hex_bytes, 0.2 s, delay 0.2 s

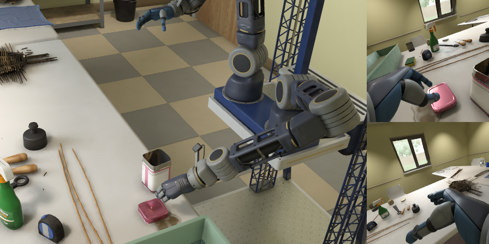R -77 657 1620, -26 42 -87, -96 -2 28, 81, tips 13 -10 103, 18 89 104, 3 90 105, -11 90 102. L 3 934 1026, -35 84 42, 82 7 56, 11, tips 13 -23 105, 13 -56 106, 5 -37 62, -9 -34 55. Camera 1022, 4 55 83, 100 -6 0

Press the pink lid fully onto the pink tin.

8008008008008008000008008008008008008008008008008008008007A87F08157F887A845DEE800800800800800800800800800800800800
